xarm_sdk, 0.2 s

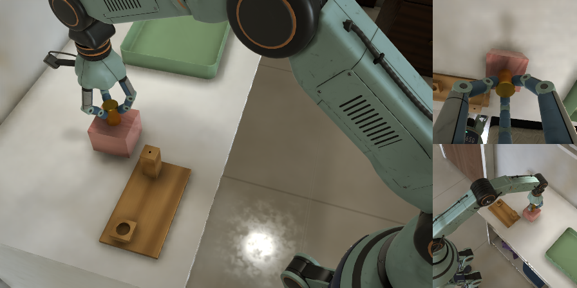R 599 57 114, -1 -1 -100, 2 -100 1, 26, tips 0 -20 145, 19 11 146, -18 11 146. Base. Camera 120 394 733, 32 -51 -80, -81 -59 5
arm.set_servo_cartesian([599.0, 57.0, 114.4, 179.3, 0.7, 1.0])
arm.set_gripper_position(155)
arm.move_thumb(0.0, -20.4, 145.4)
arm.move_index(18.7, 10.8, 146.3)
arm.move_middle(-17.9, 10.7, 146.4)
base.move(0.0, 0.0, 0.0)

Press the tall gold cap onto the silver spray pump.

arm.set_servo_cartesian([598.8, 57.0, 115.6, 179.3, 0.7, 1.0])
arm.set_gripper_position(157)
arm.move_thumb(0.0, -22.4, 145.4)
arm.move_index(20.2, 11.3, 146.2)
arm.move_middle(-19.4, 11.2, 146.4)
